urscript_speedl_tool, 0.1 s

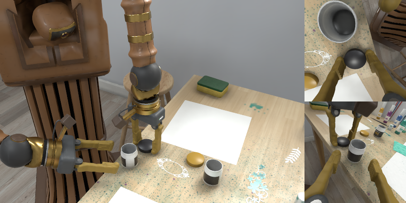R -104 526 520, 91 33 25, 26 1 -97, 62. L -14 547 592, 0 100 0, -82 0 58, 45. Camera 1314, 0 57 82, 100 0 0

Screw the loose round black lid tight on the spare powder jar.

speedl(in_tool([-0.005, 0.011, 0.008, 0.07, -0.09, -0.07]), a=5) # right
rq_move(97) # right
speedl(in_tool([0.018, -0.006, -0.117, 0.00, 0.00, 0.00]), a=5) # left
rq_move(164) # left
